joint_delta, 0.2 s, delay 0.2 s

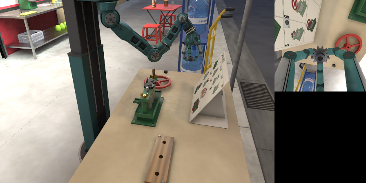R joints -35 41 106 -27 -112 -157, 500 238 217, 0 0 -100, -100 10 0, 43, tips 0 -30 152, 26 15 151, -25 15 152. Torso joints 627. Base. Camera 780 -1070 719, -39 78 -49, 90 44 -2

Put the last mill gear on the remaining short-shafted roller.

R500502497498499503485t500511496i484497494m517493493 B382509412
